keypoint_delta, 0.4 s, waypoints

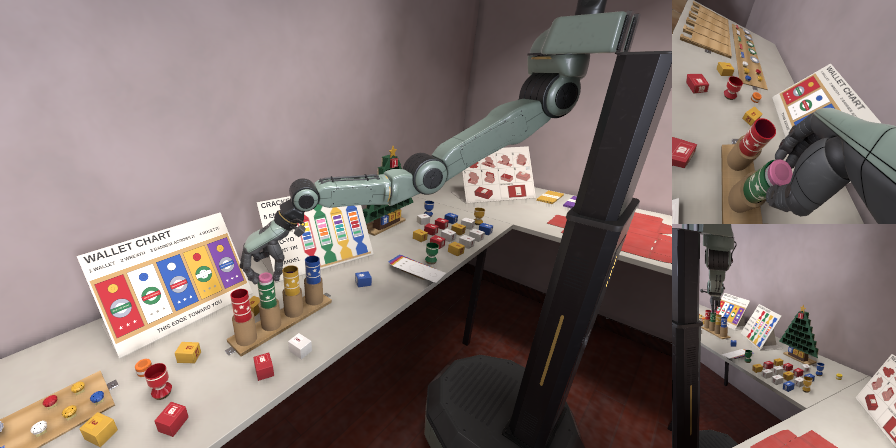R -212 542 836, 0 100 0, -100 0 -7, 36, tips 19 26 149, 30 81 150, 8 80 149, -13 51 68. Base. Camera 727, -1 42 91, 100 2 0

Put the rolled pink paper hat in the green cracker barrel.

R500501500516500501484500499t500494499i500509500m500512501r500497510
